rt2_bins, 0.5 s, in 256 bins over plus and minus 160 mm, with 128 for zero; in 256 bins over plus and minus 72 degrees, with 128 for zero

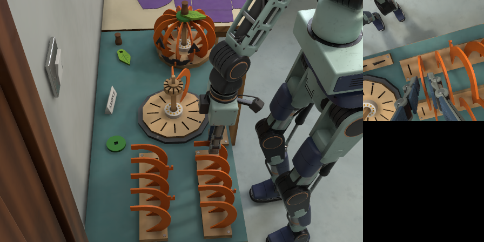R 419 219 934, 6 -1 -100, 13 99 0, 20. Base. Camera 641 892 1848, -13 -63 -76, -98 19 1

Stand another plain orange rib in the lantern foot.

0 128 128 128 128 129 128 253 128 128 128
